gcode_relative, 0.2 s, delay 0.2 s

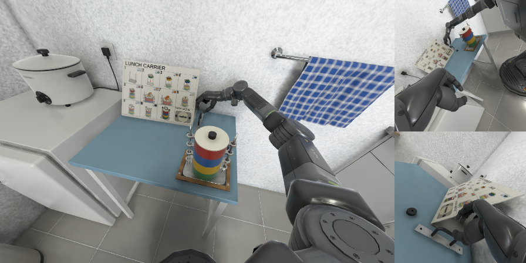R 645 -412 892, 29 31 -90, 61 66 43, 26, tips 15 26 124, 23 68 125, 6 67 125, -10 40 66, -22 39 60. L 393 337 1102, 0 -1 -100, -25 97 -1, 5, tips 15 -32 124, 15 -62 126, 6 -43 74, -10 -40 66, -22 -39 59. Base. Head -31 35. Camera 143 -46 1281, 61 -43 -67, -52 -85 8

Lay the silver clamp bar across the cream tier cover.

T1 G91 G1 X-0.2 Y0.2 Z-11.1 A0.1 B0.1 C-0.2 S26.5
T2 G91 G1 X-0.3 Y0.1 Z0.1 A0.0 B0.0 C0.0 S5.6
